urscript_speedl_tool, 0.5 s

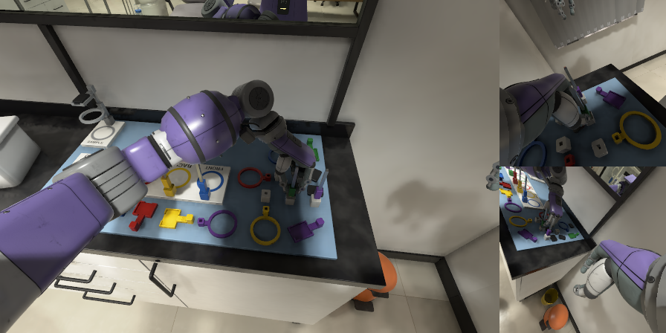R 403 293 200, 0 100 0, -45 0 89, 17, tips 15 24 124, 15 69 125, 7 43 74, -10 40 66. L 100 435 314, -3 97 -26, -99 0 12, 2, tips 15 -34 124, 16 -58 125, 6 -44 71, -10 -41 63. Base. Head 6 49. Camera 497, 0 75 66, 100 0 0

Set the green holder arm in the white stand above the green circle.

speedl(in_tool([0.000, 0.000, 0.000, 0.00, 0.00, 0.00]), a=5) # right
rq_move(210) # right
set_thumb([0.000, 0.000, 0.000]) # right
set_index([0.000, 0.000, 0.000]) # right
set_middle([0.000, 0.000, 0.000]) # right
set_ring([0.000, 0.000, 0.000]) # right
speedl(in_tool([0.017, 0.010, -0.078, 0.01, 0.00, -0.04]), a=5) # left
rq_move(255) # left
set_thumb([0.000, -0.003, 0.000]) # left
set_index([0.000, 0.002, -0.001]) # left
set_middle([0.000, 0.000, -0.008]) # left
set_ring([0.000, -0.002, -0.008]) # left
set_base([0.000, 0.000, 0.000])
set_head([0.00, 0.00])
